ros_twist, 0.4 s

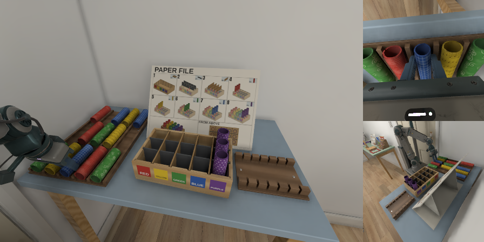R 336 137 26, 36 4 -93, -12 99 0, 30. Camera 95 -320 427, 80 26 -54, 30 -95 -1

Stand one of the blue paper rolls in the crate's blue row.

twist: {linear: {x: 0.002, y: -0.007, z: 0.056}, angular: {x: -0.01, y: 0.02, z: 0.02}}
gripper: {position: 0.021}
